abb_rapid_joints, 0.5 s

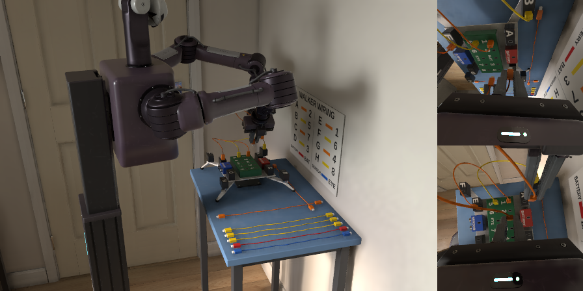R joints 100 10 -107 87 -43 11 93, 504 147 179, 8 51 -86, 98 -18 -1, 12. L joints 105 37 -116 74 -67 39 22, 562 191 183, -13 -39 -91, 95 -30 0, 12. Torso joints 749. Base. Camera -182 -1215 789, 34 86 -38, 93 -37 -2
T_ROB_R: MoveAbsJ [99.6,9.7,-107.5,86.5,-43.1,10.6,92.9], vmax, fine, tool0;
T_ROB_R: g_MoveTo 11.9;
T_ROB_L: MoveAbsJ [104.9,37.2,-116.4,73.6,-67.4,39.0,22.2], vmax, fine, tool0;
T_ROB_L: g_MoveTo 11.8;
Set_torso [748.7];
Set_base [0.0,0.0,0.0];

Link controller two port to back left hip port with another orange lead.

T_ROB_R: MoveAbsJ [92.0,3.8,-110.2,77.8,-37.7,8.6,87.2], vmax, fine, tool0;
T_ROB_R: g_MoveTo 0.0;
T_ROB_L: MoveAbsJ [93.7,43.2,-112.9,70.0,-58.6,39.9,24.7], vmax, fine, tool0;
T_ROB_L: g_MoveTo 0.0;
Set_base [0.0,0.1,0.0];
